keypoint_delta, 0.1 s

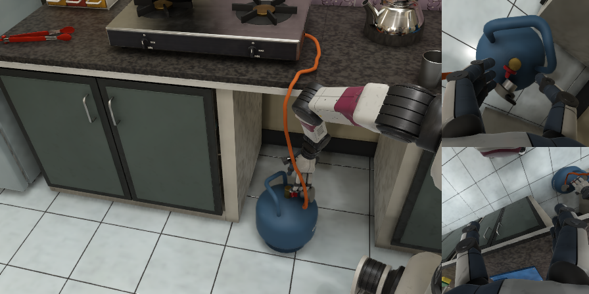R 634 595 789, 0 100 0, -81 0 58, 126, tips 0 -75 145, 23 74 147, 0 74 147, -23 74 147. L 215 1190 1124, -29 96 2, -19 -8 98, 71, tips 0 46 145, 23 -43 147, 0 -43 146, -23 -43 147. Camera 1527, -4 66 75, 100 6 0

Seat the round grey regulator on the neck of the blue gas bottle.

R500500500500500500501500500 L517502500497498500517507516t500498500i500501500m500500500r500502500
